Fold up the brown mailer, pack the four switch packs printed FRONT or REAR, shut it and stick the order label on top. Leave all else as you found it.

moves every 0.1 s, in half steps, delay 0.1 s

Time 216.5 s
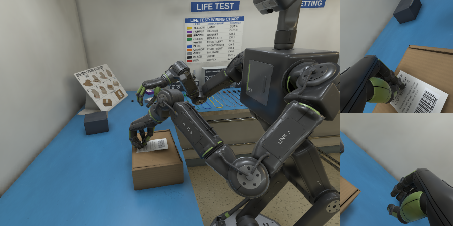C522 R469572454459590486415457470015t515532624i521562625m504562625r488562621l473564609e537585522 L473594407493600503590508458000t513450621i522453625m503452624r487449621l473447609e544584347

L500504531499508497500
L515504526t498505500i502496501
L533504516500502500500
L545504507
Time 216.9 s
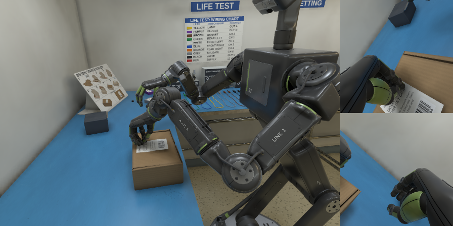C522 R469572454460590486415457470015t515532624i521562625m504562625r488562621l473564609e537585522 L473594412494600503589507454000t514450619i523453625m503451624r487449621l473447609e542584350

L548504502t497505501i502495502
L548506502t497506501
L547506504t496506501i502495502
L544504502m499497502
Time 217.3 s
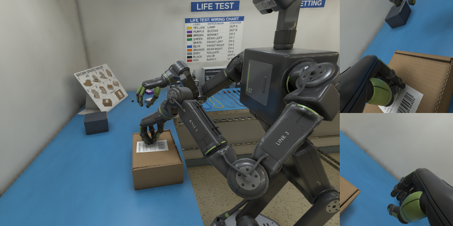C522 R469572454460590486415457470015t515532624i521562625m504562625r488562621l473564609e537585522 L483594414493600503588508454000t514451619i524452625m503451624r487449621l473447609e546587349

L543504496
L536504485t496505501i502497501
L525506468
L511506460i499502500m500498501
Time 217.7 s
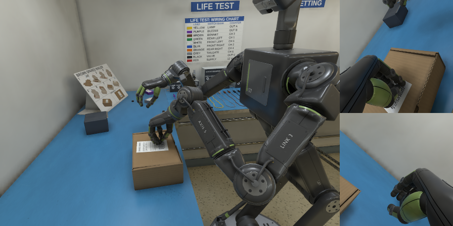C522 R469572454460590486415457470015t515532624i521562625m504562625r488562621l473564609e537585522 L490594411493600504588508454000t514453619i527446627m502450625r487449621l473447609e550589345

L499506457i497502500
L486506463i497503499
L471504475t496502501i497503499
L462504485m500498501
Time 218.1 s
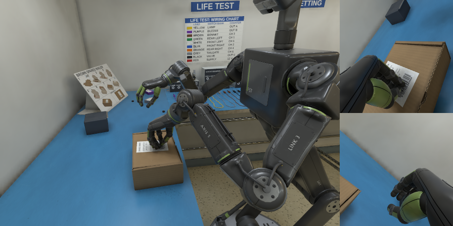C522 R469572454460590486415457470015t515532624i521562625m504562625r488562621l473564609e537585522 L489594405493600504588508454000t513454619i524449626m503451624r487449621l473447609e552588341

L459502491
L458502492
L458502492t497501500m499497502
L460502492
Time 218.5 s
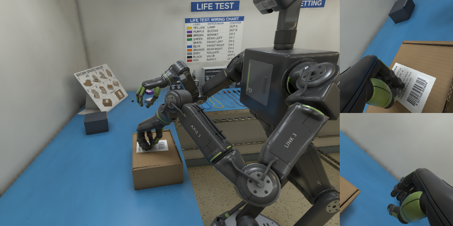C522 R469572454460590486415457470015t515532624i521562625m504562625r488562621l473564609e537585522 L480594404494600503588507454000t513455620i523450625m503452624r487449621l473447609e549586342

L459502491
L463502491t497501499
L480504494m499496502
hold
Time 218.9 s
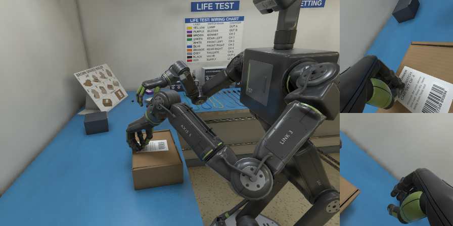C522 R469572454460590486415457470015t515532624i521562625m504562625r488562621l473564609e537585522 L472594402494600503589507454000t513456619i523451625m503452624r487449621l473447609e545583345

Lt497501500
hold
R502496501t500490500i500510500m500510500r500510500l500509500 L508494495t498503501i501497501m499494503r500498501l499499500
R500494507t500478500i500522500m500521500r500518500l498521500 L521468489500496500500t497515502i502487503m498484504r499487502l498489502
R500490512t500479500r500516501l500517500 L534444476500490500500t498531502i501471503m497471504r500476501l499476501
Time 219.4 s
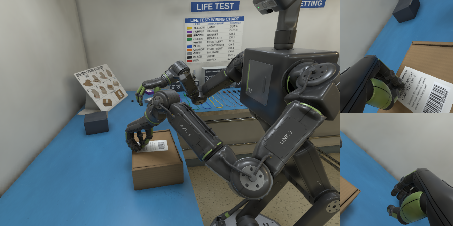C522 R469572454460590486415457470025t515527624i521567626m504567625r488567622l473569610e537585522 L472593402494600503589507454000t511457619i523449626m502448626r487448622l472446609e545583345

R500488514m500513500r500513500l501510499 L547440459500488500500t500534501i500471501m499473500r500473500l500472500
R501486517r500508500l501505499 L555450443500488500500t502524501i499476500m501483499r501483499
R501486517 L556462429500486500500t502511501i498486498m500489499l501488498
R500484519r500502500l500503500 L556470422500484500500t502501501i499493498m500494499r501494499
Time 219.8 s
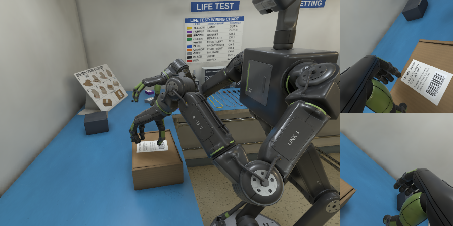C522 R469569458459590486415457470059t515510624i521584625m504584625r487584622l473585609e537584524 L482582392493600502592508463058t511492622i523419628m501419627r487421622l472417610e547580338

R497486519 L557476420501484498500t501499501i499498498m502496499
R497486519 L556474422501486498500t501499501
R499486521 L556474422500486500500t501500501m502500499r500498500
R501484522 L556474422498486499500m501501499
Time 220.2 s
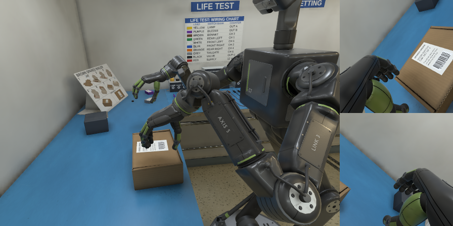C522 R468567462460590486415457470060t515509624i521584625m504585625r487585622l473587609e538582527 L494576375492600502596508473062t513492623i522415626m503414626r488416622l472413609e557579326

R499484521 L556474422499486497500t501499500
R498488518 L549478434501486498500t501499500
R500494512 L527488465t501499501i499501500
L508494491i499501499
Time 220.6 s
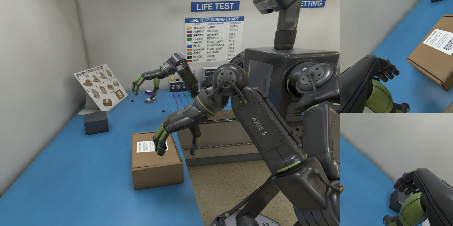C522 R467564466459590486415457470060t515509624i521584625m504585625r487585622l473587609e538580530 L504572360493600502598508483061t514491624i522415626m504415626r488415622l472413609e570576315

hold
hold
hold
hold
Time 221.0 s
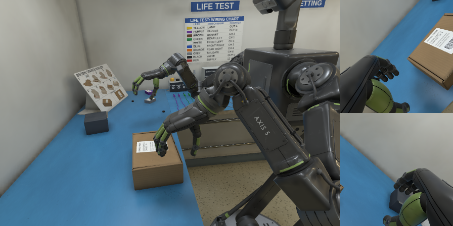C522 R467564466460590486415457470060t515509624i521584625m504585625r487585622l473587609e538580530 L504571360493600501598507483060t514491625i521416625m504415626r488415622l472413609e571575314

R506496502 L504498500
hold
L503500499
R502498501
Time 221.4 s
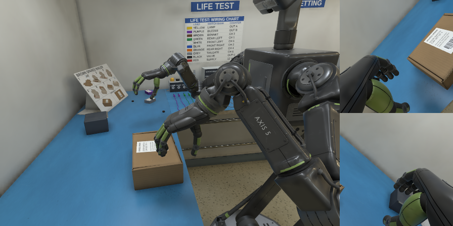C522 R468564466459590486415457470060t515509624i521584625m504585625r487585622l473587609e539580530 L504571360493600501598507483060t514491625i521416625m504415626r488415622l472413609e571575314

hold
hold
hold
hold
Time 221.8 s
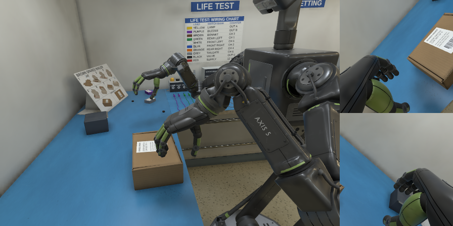C522 R467564466460590486415457470060t515509624i521584625m504585625r487585622l473587609e539580530 L504572360493600501598507483060t514491625i521416625m504415626r488415622l472413609e571575314

hold
hold
hold
hold
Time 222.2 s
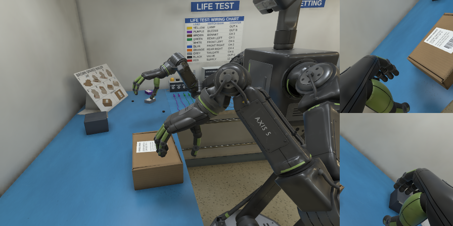C522 R467564466460590486415457470060t515509624i521584625m504585625r487585622l473587609e539580530 L504572360493600501598507483060t514491625i521416625m504415626r488415622l472413609e571575314

done
